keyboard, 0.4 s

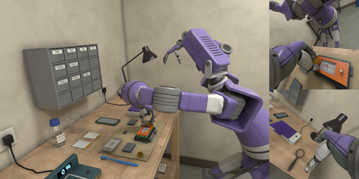R 280 184 1386, 0 100 0, -96 0 29, 96, tips 15 -12 123, 21 106 124, 4 106 125, -13 107 122. L 38 432 883, 1 100 0, -91 1 -41, 25, tips 15 -26 125, 24 -66 126, 6 -66 126, -10 -41 66. Base. Camera 497, -2 26 96, 100 8 0

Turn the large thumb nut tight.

L> e1 x17 thumb 2 -13 -6 index -1 2 -3 middle 0 1 -3 ring 0 1 -2
